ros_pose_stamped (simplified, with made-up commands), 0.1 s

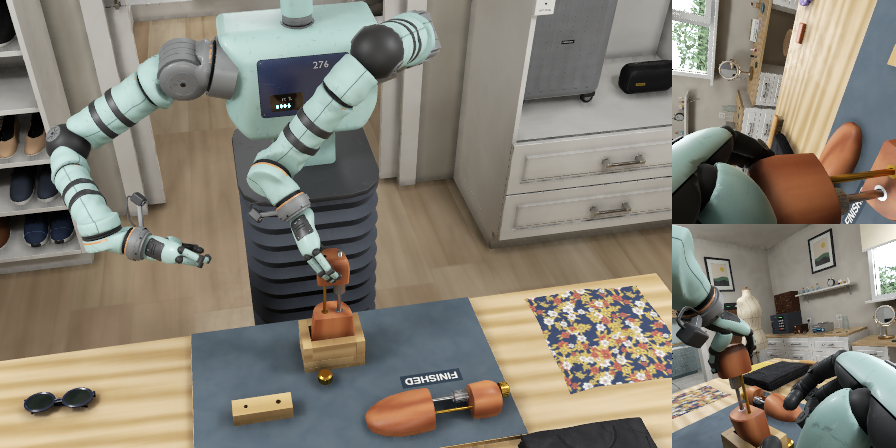R 328 -235 228, -19 86 -48, 89 35 28, 15, tips 14 20 91, 14 59 91, 5 37 62. L 414 -13 235, 4 54 -84, -100 -2 -6, 49, tips 13 -7 105, 17 -69 105, 4 -69 105. Base. Camera 1423 -168 1153, -77 13 -62, 17 98 -1
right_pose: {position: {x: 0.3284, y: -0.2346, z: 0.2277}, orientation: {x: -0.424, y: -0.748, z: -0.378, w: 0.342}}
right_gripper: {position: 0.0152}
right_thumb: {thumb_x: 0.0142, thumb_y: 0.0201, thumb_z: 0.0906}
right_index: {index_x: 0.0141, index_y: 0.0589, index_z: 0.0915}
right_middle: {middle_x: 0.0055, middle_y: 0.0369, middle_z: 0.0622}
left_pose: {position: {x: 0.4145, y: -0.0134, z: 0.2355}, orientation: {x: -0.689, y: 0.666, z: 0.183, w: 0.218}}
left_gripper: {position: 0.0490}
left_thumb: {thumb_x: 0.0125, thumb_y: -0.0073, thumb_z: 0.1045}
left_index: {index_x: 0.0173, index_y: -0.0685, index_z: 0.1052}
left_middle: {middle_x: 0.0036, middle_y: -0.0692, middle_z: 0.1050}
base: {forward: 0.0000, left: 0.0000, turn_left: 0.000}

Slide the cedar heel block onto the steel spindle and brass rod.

right_pose: {position: {x: 0.3281, y: -0.2348, z: 0.2277}, orientation: {x: -0.424, y: -0.749, z: -0.378, w: 0.342}}
right_gripper: {position: 0.0154}
right_thumb: {thumb_x: 0.0141, thumb_y: 0.0201, thumb_z: 0.0906}
right_index: {index_x: 0.0137, index_y: 0.0593, index_z: 0.0913}
right_middle: {middle_x: 0.0047, middle_y: 0.0371, middle_z: 0.0622}
left_pose: {position: {x: 0.4137, y: -0.0136, z: 0.2310}, orientation: {x: -0.689, y: 0.667, z: 0.183, w: 0.217}}
left_gripper: {position: 0.0341}
left_thumb: {thumb_x: 0.0126, thumb_y: -0.0282, thumb_z: 0.1016}
left_index: {index_x: 0.0168, index_y: -0.0566, index_z: 0.1033}
left_middle: {middle_x: 0.0040, middle_y: -0.0602, middle_z: 0.1030}
base: {forward: 0.0001, left: 0.0001, turn_left: 0.000}
